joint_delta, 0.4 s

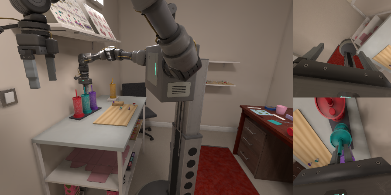R joints 101 45 -122 56 -74 20 43, 588 -543 1047, -1 0 -100, 84 -54 -1, 12. L joints 138 28 -132 88 -77 42 139, 548 320 1300, 0 0 -100, 0 -100 0, 110. Torso joints 856. Base. Camera 350 805 1380, -22 -93 -28, -98 22 2

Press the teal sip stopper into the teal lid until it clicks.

R494500501498505499500488 B500500500
